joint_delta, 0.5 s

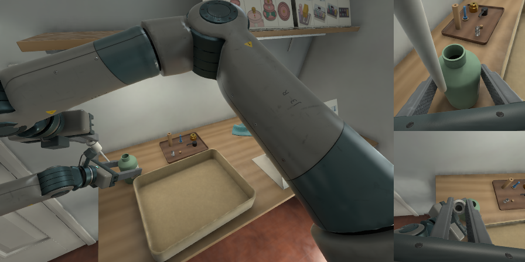R joints 118 -10 -96 97 -105 89 -72, 571 202 293, 67 0 -74, 0 -100 0, 23. L joints 73 56 -92 119 -140 31 -139, 648 142 65, 58 -58 -57, -71 -71 0, 81. Torso joints 625. Head -14 36. Camera 141 -18 586, 78 -20 -59, -24 -97 0

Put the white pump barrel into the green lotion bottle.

R500501500501499499500496 L503509499509504500498480 E501500
